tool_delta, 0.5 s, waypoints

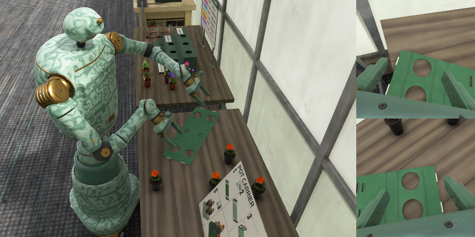R -2 1012 1086, 65 71 -25, -35 0 -94, 92. L 159 1008 1411, 67 70 -24, -36 2 -93, 92. Base. Camera 1919, 0 63 77, 100 -1 0

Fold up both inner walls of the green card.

R489509519502474500473 L486491519495474501473 B500500500
